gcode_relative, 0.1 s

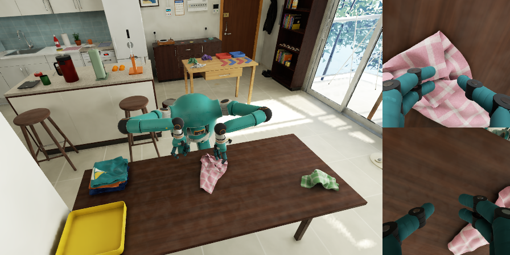R 402 -166 126, 0 -1 -100, -43 90 -1, 33, tips 0 -25 145, 12 25 147, -12 25 147. L 449 80 71, 5 3 -100, 96 26 5, 30, tips 0 24 145, 12 -23 147, -12 -23 147. Base. Camera 1296 -240 959, -81 14 -58, 20 98 -5

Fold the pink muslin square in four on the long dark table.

T1 G91 G1 X-1.3 Y1.3 Z-1.5 A0.0 B0.5 C-2.0 S33.7
T2 G91 G1 X-2.2 Y0.6 Z-3.4 A-0.2 B-0.4 C3.1 S29.5
